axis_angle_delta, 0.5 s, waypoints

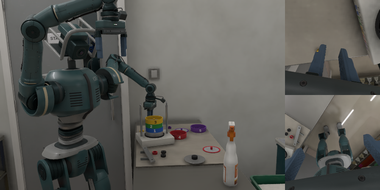R 408 -84 572, 0 0 -100, 0 -100 0, 110. L 53 565 115, -6 -2 -100, 30 -95 0, 25. Base. Camera 1156 -792 601, -64 75 -18, 76 64 -3

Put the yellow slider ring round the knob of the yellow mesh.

right position: 0.0 0.0 0.0
left position: -7.5 0.0 -4.6; rotation: -0.25 0.85 -0.47 4.8; gripper: 4.3
base: 0.0 0.0 0.0
